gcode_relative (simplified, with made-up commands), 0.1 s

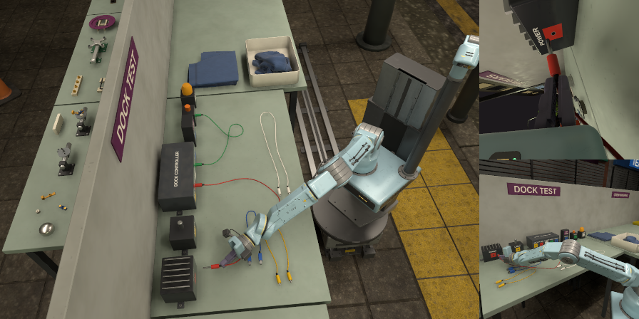R 911 64 59, 99 6 -15, -15 1 -99, 5. Base. Camera 1162 558 1297, -37 -52 -77, -78 62 -5

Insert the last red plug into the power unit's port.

G91 G1 X2.0 Y-1.5 Z-1.8 A0.0 B-0.1 C-0.2 S0.0
